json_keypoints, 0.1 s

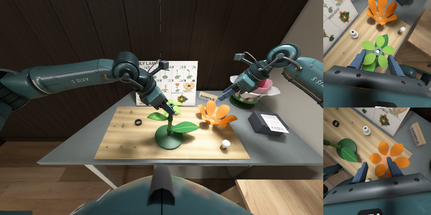R 514 -282 230, 30 36 -88, 77 -64 0, 55. L 431 -22 234, 22 -54 -82, -93 -38 0, 62. Base. Head 0 42. Camera 113 0 513, 74 0 -67, 0 -100 0
{"right": {"points": [477.4, -324.6, 336.5, 484.8, -257.7, 230.4, 542.2, -305.6, 230.5]}, "left": {"points": [404.7, 41.9, 332.2, 393.0, -37.6, 234.3, 468.7, -7.0, 234.4]}, "base": [0.0, 0.0, 0.000], "head": [0.001, 0.733]}

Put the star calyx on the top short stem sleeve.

{"left": {"points": [404.7, 41.9, 316.3, 395.2, -36.8, 218.3, 466.6, -7.9, 218.4]}, "base": [-0.1, 0.2, 0.000]}
